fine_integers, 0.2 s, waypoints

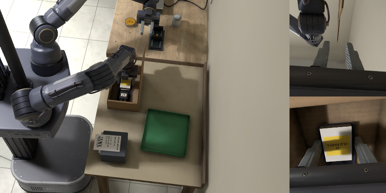R 448 99 26, 0 -1 -100, 100 -9 0, 62. L 538 227 257, -9 -100 0, 100 -9 0, 30. Base. Camera 484 -950 1530, 3 54 -84, 100 1 5
44800,9924,2643,23176,21152,-90,6208,53799,22718,25731,12745,11641,-12782,3018,0,0,0

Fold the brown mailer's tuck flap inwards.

44533,9935,5948,23174,21154,-91,6208,53610,20734,25711,12750,11645,-12779,3018,-17,7,1
